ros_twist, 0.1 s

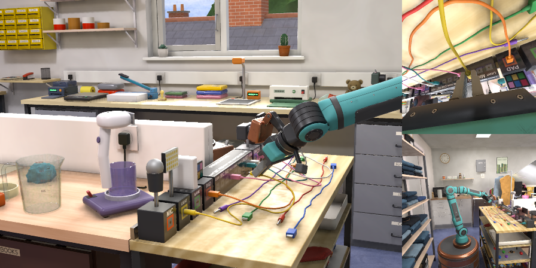R 506 278 87, 71 1 -71, -2 100 -1, 11. Base. Camera -344 1385 471, 68 -70 -19, -72 -69 -3

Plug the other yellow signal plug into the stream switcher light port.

twist: {linear: {x: 0.074, y: 0.082, z: -0.042}, angular: {x: 0.00, y: 0.00, z: 0.61}}
gripper: {position: 0.000}
cmd_vel: {linear: {x: 0.000, y: 0.000}, angular: {z: 0.00}}
